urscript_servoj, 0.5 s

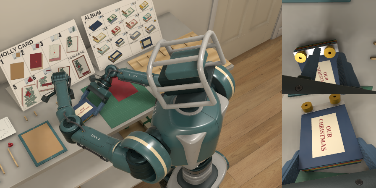R joints 43 14 -37 58 -96 68 -73, 565 -19 837, 7 80 -59, 100 -8 0, 95. L joints 78 7 -83 44 -102 85 97, 603 82 885, 0 0 -100, 86 -51 0, 32. Torso joints 413. Base. Camera -358 760 2287, 40 -52 -75, -78 -62 1
servoj([0.7513, 0.2358, -0.6531, 1.0196, -1.6819, 1.1949, -1.2768]) # right
rq_move(35) # right
servoj([1.3559, 0.1218, -1.4556, 0.7750, -1.7862, 1.4808, 1.6915]) # left
rq_move(182) # left
set_torso([0.413])
set_base([0.000, 0.000, 0.0000])

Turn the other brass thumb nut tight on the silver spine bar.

servoj([0.7512, 0.2355, -0.6523, 1.0184, -1.6799, 1.1956, -1.2788]) # right
rq_move(59) # right
servoj([1.3418, 0.1184, -1.4188, 0.7711, -1.8186, 1.4954, 2.6470]) # left
